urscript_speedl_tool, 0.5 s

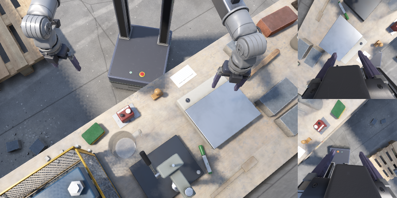R -313 755 382, 0 100 0, -98 0 18, 80. L 285 754 299, 3 99 -10, -99 4 16, 70. Camera 1952, 0 95 31, 100 0 0

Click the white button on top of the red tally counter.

speedl(in_tool([0.001, 0.001, 0.000, 0.00, 0.00, 0.00]), a=5) # right
rq_move(0) # right
speedl(in_tool([0.070, 0.195, -0.050, 0.22, 0.62, -0.16]), a=5) # left
rq_move(244) # left
